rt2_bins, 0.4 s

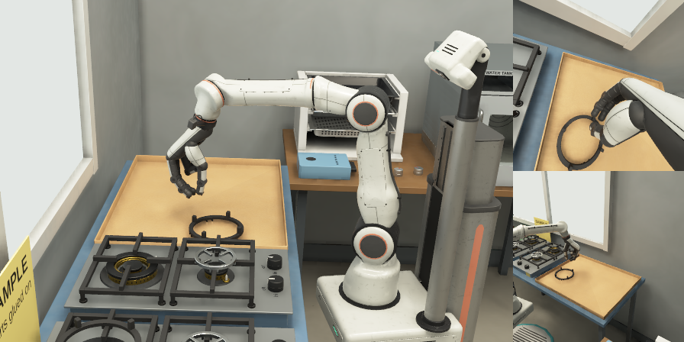R 529 -220 935, -25 20 -95, 76 -57 -32, 12, tips 23 51 174, 33 84 176, 9 85 176, -14 58 90, -31 56 81. Base. Camera 671 1443 1676, -17 -91 -38, -98 17 3

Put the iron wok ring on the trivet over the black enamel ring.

0 130 104 84 131 132 134 205 127 122 130 129 131 129 128 131 129 128 127 130 128 128 130 128 128 128
